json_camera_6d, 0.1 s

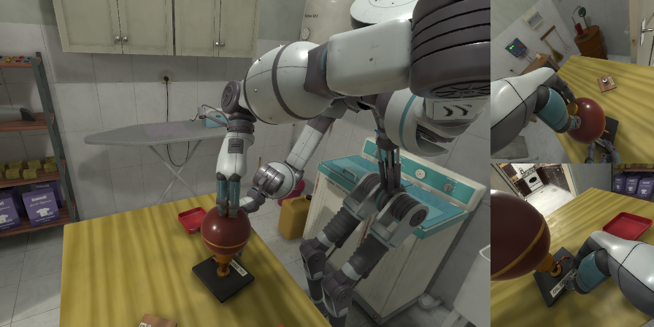R -42 258 818, -1 92 -39, -97 8 22, 12, tips 22 35 154, 23 80 155, 9 54 93. L -45 95 664, -9 89 45, -2 -45 89, 32, tips 21 -30 153, 30 -83 154, 5 -82 155. Camera 639, 9 -89 -45
{"right": {"position": [-0.042, 0.258, 0.818], "rotation": [-0.236, -0.376, -0.896, -0.972, 0.085, 0.220], "gripper": 0.012, "thumb": [0.022, 0.035, 0.154], "index": [0.023, 0.080, 0.155], "middle": [0.009, 0.054, 0.093]}, "left": {"position": [-0.045, 0.095, 0.664], "rotation": [-0.996, -0.066, -0.057, -0.021, -0.450, 0.893], "gripper": 0.032, "thumb": [0.021, -0.030, 0.153], "index": [0.030, -0.083, 0.154], "middle": [0.005, -0.082, 0.155]}}

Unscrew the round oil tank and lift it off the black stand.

{"right": {"position": [-0.044, 0.279, 0.828], "rotation": [-0.269, -0.340, -0.901, -0.963, 0.111, 0.246], "gripper": 0.028, "thumb": [0.022, 0.034, 0.154], "index": [0.013, 0.110, 0.155], "middle": [0.009, 0.054, 0.093]}, "left": {"position": [-0.047, 0.098, 0.665], "rotation": [-0.962, -0.189, 0.196, 0.260, -0.421, 0.869], "gripper": 0.048, "thumb": [0.021, -0.023, 0.152], "index": [0.030, -0.093, 0.154], "middle": [0.006, -0.092, 0.154]}}
